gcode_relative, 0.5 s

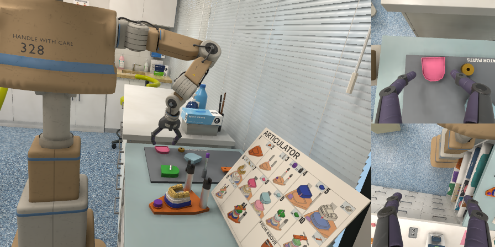R 285 -196 424, 0 0 -100, 0 100 0, 126, tips 0 -74 146, 0 74 147. L 52 441 56, -37 1 -93, 3 100 0, 72, tips 0 45 146, 0 -44 146. Base. Camera 1106 102 509, -88 36 -30, 33 93 15

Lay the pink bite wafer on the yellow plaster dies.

T2 G91 G1 X-8.6 Y1.9 Z-7.2 A0.0 B0.2 C-0.4 S72.8
